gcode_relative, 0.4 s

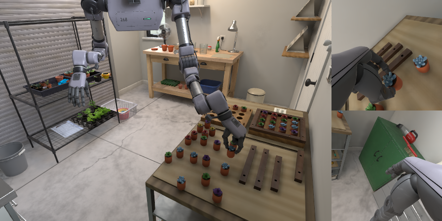R 259 -290 214, 0 0 -100, 100 0 0, 96, tips 15 -12 123, 26 105 124, 5 106 125, -16 106 122, -40 102 103. L 556 406 80, 1 -1 -100, -71 -71 0, 15, tips 15 -25 124, 22 -68 125, 5 -43 67, -11 -40 60, -27 -37 55. Base. Camera 1202 89 622, -88 4 -46, 6 100 -2

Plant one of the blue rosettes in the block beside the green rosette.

T2 G91 G1 X-60.4 Y33.4 Z35.4 A0.3 B-0.1 C9.5 S0.5
T2 M100 (middle) 0.0 0.0 -2.3
T2 M100 (ring) -0.1 -1.4 -3.1
T2 M100 (little) -0.1 -1.4 -3.0
